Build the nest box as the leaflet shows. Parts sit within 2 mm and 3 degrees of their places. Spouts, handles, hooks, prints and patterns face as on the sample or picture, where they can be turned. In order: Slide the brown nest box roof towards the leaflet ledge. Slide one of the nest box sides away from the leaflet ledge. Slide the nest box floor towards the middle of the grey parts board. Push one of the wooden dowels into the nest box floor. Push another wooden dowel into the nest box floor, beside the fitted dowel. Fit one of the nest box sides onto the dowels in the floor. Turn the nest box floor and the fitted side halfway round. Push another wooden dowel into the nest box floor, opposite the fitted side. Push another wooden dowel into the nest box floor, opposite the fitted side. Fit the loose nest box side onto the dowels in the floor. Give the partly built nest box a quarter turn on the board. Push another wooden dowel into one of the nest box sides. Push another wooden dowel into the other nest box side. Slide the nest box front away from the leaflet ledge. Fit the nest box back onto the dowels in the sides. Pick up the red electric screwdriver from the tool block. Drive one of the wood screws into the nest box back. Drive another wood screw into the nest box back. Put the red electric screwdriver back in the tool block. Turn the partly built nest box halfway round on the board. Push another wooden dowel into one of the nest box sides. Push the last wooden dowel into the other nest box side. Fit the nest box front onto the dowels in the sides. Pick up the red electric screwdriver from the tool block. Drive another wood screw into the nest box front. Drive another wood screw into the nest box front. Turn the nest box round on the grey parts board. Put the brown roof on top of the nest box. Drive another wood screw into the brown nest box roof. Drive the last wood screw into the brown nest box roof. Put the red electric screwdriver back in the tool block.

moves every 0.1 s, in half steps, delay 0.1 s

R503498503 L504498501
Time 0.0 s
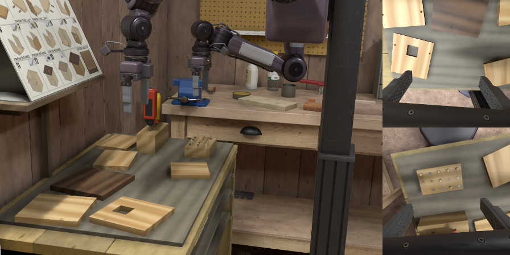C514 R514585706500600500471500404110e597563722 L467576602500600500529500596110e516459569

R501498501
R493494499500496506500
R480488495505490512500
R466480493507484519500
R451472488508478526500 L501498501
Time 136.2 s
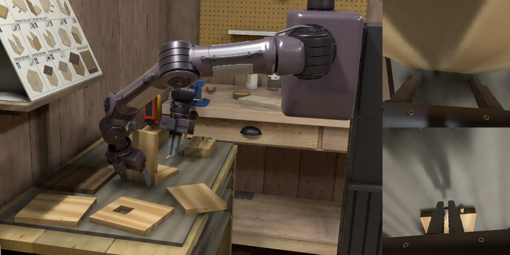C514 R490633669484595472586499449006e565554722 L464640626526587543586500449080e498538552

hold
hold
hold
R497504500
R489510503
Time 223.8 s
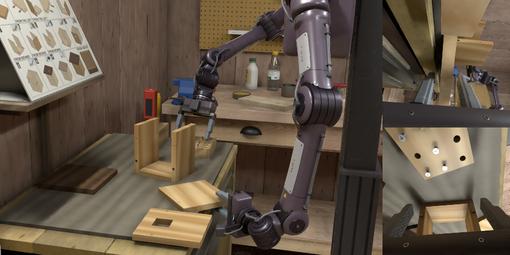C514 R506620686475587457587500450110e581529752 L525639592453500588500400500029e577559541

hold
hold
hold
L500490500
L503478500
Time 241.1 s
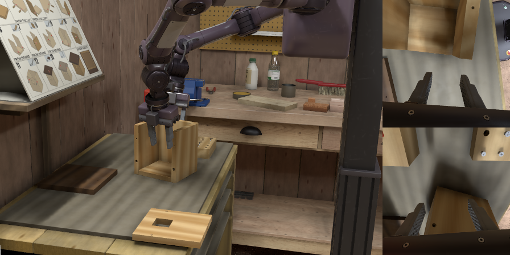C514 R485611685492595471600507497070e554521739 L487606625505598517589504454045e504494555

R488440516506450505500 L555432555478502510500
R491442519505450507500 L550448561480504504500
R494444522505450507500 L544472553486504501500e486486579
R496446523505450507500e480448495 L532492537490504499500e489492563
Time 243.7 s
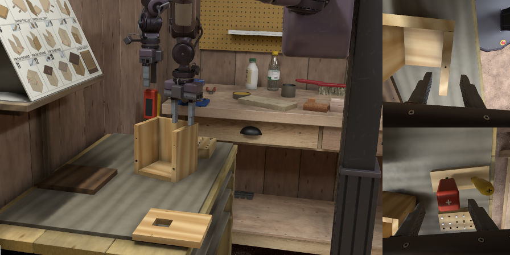C514 R468580715500600499523501597070e539487727 L499596639500600501587500451045e500489574

R504506501
R506516503500500503500
R507530504
R507542504500498503500
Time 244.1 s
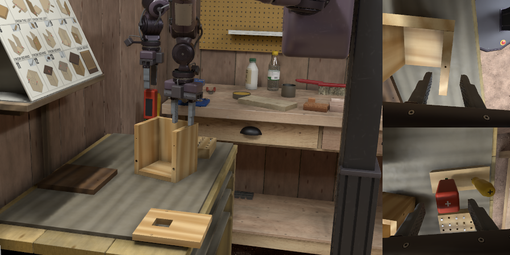C514 R469584715499600499523501597070e539488728 L499596639500600501587500451045e500489574

R504554501
R503558500
R503558497
R503556497
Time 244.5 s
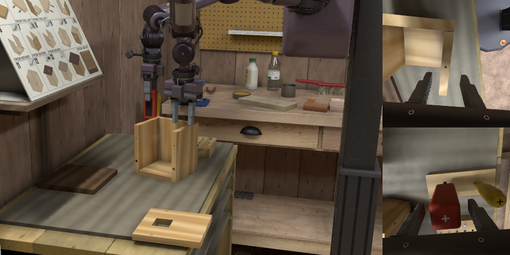C514 R469595716498600499522501597070e539494727 L499596639500600501587500451045e500489574

R504546498
R504534498
R503520500
R503510500
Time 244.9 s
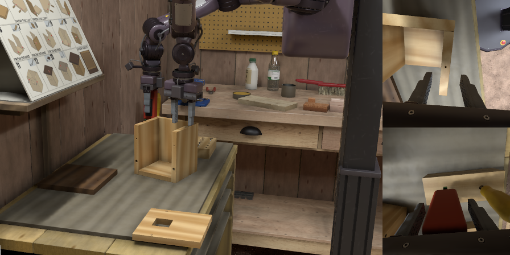C514 R469605715498600499522501597070e537500724 L499596639500600501587500451045e500489574

R503502500
hold
R504498498500500500460
R504498498500500500460
R504498498500500500460
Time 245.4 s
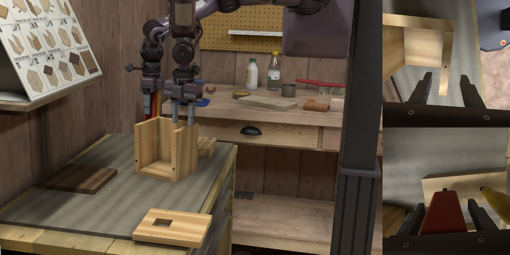C514 R468606716498600499523501597070e537501724 L499596639500600501587500451045e500489574

R504498498500500500460
R504498498500500500460
R506498500500500500490
R506496500500500500490
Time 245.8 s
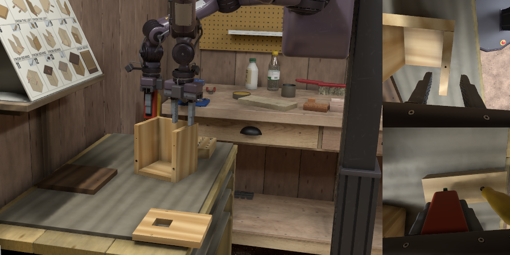C514 R468606716498600499522501597042e537501724 L499596639500600501587500451045e500489574

R506486500500500500490
R506470500
R504446498
R504430498
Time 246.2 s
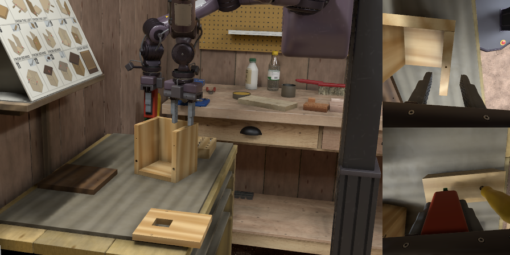C514 R469602716498600499522501597042e538498726 L499596639500600501587500451045e500489574

R511424497
R521428492
R541444478
R563464468
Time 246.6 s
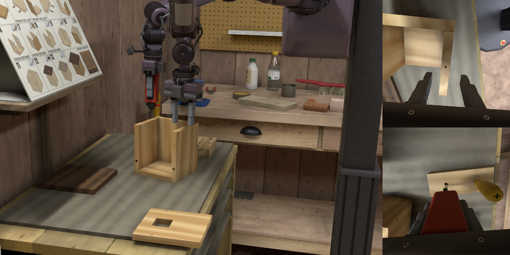C514 R470589715498600499522501597042e541491730 L499596639500600501587500451045e500489574

R586480459501500499500e533484541
R598488451500500497500e533488538
R601492448e532494534
R596496450e528500528
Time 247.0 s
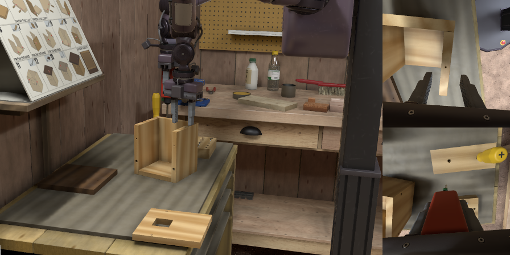C514 R487584707498600500522501597042e549486740 L499596639500600501587500451045e500488574

R580506459e516504515
R556516470500500497500
R532518483
R515516492
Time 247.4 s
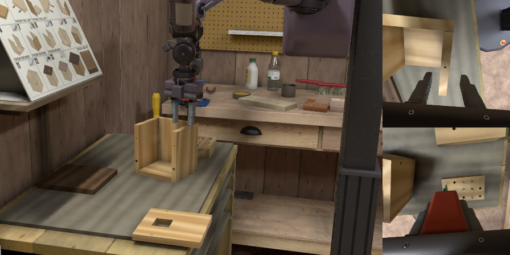C514 R504585698499600500523501597042e554487745 L499596639500600501587500451045e500489574

R505508497
hold
hold
hold
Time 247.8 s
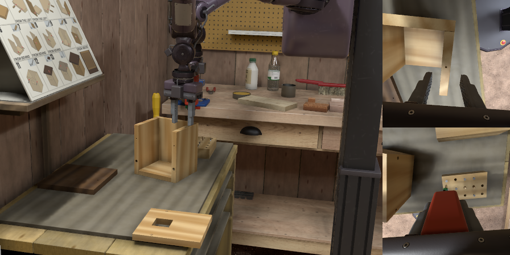C514 R506588697500600499523501597042e554488745 L499596639500600501587500451045e500489574

R501502499
R499506499
R499514499
R499518501
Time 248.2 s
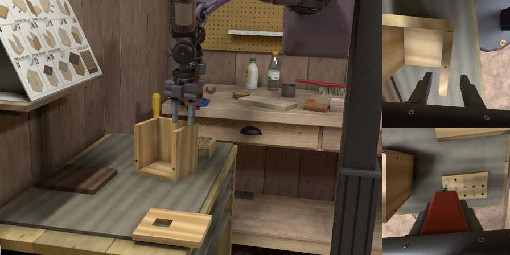C514 R506589697500600499522501597042e553489745 L499596639500600501587500451045e500489574

R501514501
R501506499
R501502499
hold
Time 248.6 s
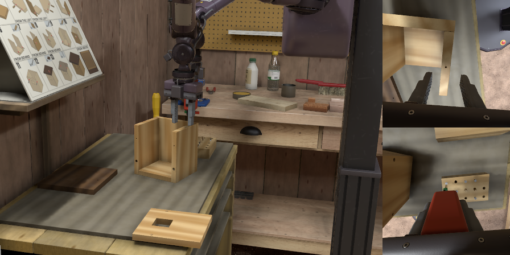C514 R505592697500600499522501597042e553490744 L499596639500600501587500451045e500489574

hold
hold
R503500497 L501504499
R503504497 L501512499
R503510500 L501520499497502500500
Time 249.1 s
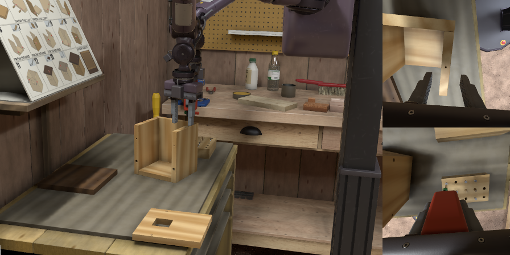C514 R505593697500600499522501597042e553491744 L499597639500600501587500451045e500489575

R503514500 L499528499
R503514500 L499536499
R501512499 L501540499
R503508497 L504540498
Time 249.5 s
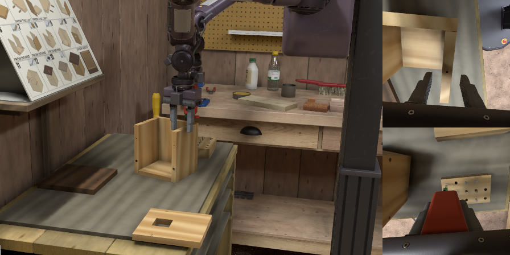C514 R505596698500600499523501597042e552493744 L498603639500600500587500450045e500493577

L501540499
L501540499
L500538500
R503506500 L500526500
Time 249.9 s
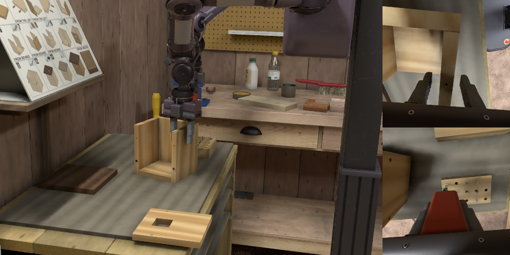C514 R505596697499600500522500597042e552493744 L499612639500600500587500450045e500499579

R503500500 L500516500500500500460
R503492500 L503506500501500501460
R503478500 L504500498501500501460
R504460498
